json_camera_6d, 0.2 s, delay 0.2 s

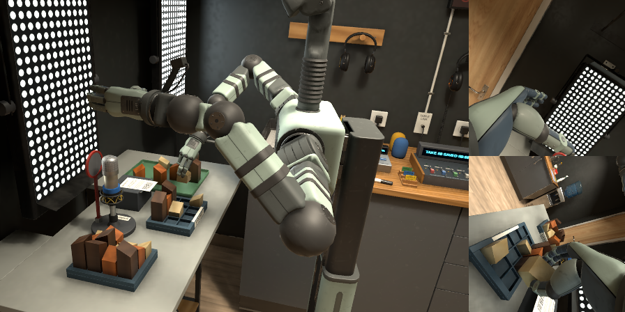R -174 54 1327, -40 86 32, -20 26 -95, 33, tips 13 16 104, 20 62 105, 5 62 105, -8 35 47. L -236 -132 786, -36 -30 88, 93 -5 37, 81, tips 13 10 103, 18 -89 104, 3 -89 105, -11 -90 102. Base. Camera 710, 7 -92 -38
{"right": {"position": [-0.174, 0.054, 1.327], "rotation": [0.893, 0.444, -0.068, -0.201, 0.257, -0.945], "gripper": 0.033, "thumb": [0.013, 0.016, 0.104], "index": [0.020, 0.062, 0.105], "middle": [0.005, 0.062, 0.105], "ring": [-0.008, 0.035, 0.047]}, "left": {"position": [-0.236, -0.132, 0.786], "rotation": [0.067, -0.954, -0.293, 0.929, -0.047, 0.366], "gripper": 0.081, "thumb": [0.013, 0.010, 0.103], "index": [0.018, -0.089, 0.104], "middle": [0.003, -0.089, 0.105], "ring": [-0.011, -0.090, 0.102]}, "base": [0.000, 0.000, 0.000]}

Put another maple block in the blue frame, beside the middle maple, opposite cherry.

{"right": {"position": [-0.152, 0.099, 1.252], "rotation": [0.900, 0.431, -0.058, -0.217, 0.329, -0.919], "gripper": 0.019, "thumb": [0.014, 0.030, 0.101], "index": [0.019, 0.054, 0.104], "middle": [0.005, 0.055, 0.103], "ring": [-0.008, 0.035, 0.047]}, "left": {"position": [-0.236, -0.132, 0.785], "rotation": [0.068, -0.954, -0.293, 0.929, -0.046, 0.366], "gripper": 0.081, "thumb": [0.013, 0.010, 0.103], "index": [0.018, -0.089, 0.104], "middle": [0.003, -0.089, 0.105], "ring": [-0.011, -0.090, 0.102]}, "base": [0.000, 0.000, 0.000]}
